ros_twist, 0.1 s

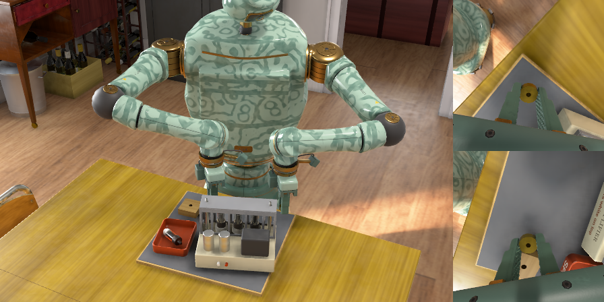R 440 -70 64, 0 0 -100, 94 34 0, 23. L 459 133 61, 0 1 -100, 98 20 0, 23. Base. Camera 1740 94 1042, -84 -8 -53, -9 100 0

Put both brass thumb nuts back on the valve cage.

right_twist: {linear: {x: 0.076, y: 0.005, z: 0.205}, angular: {x: 0.01, y: -0.01, z: 0.65}}
right_gripper: {position: 0.014}
left_twist: {linear: {x: 0.051, y: -0.041, z: 0.217}, angular: {x: -0.01, y: 0.06, z: 0.10}}
left_gripper: {position: 0.014}
cmd_vel: {linear: {x: 0.000, y: 0.000}, angular: {z: 0.00}}
